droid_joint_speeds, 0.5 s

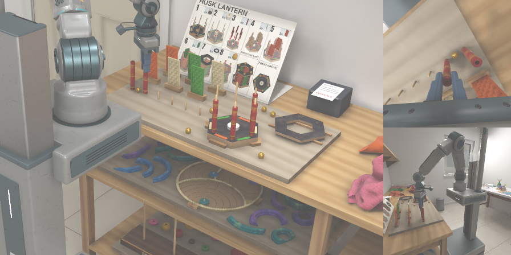R joints -53 46 -47 114 50 43 5, 505 134 121, 1 0 -100, 50 87 1, 15. Torso joints 586. Base. Camera -1044 -1118 1027, 72 49 -50, 58 -81 5

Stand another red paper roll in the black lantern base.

[-0.02, -0.19, -0.21, 0.01, -0.21, 0.17, 0.01, 0.92, -0.001, 0.000, 0.000, 0.000]
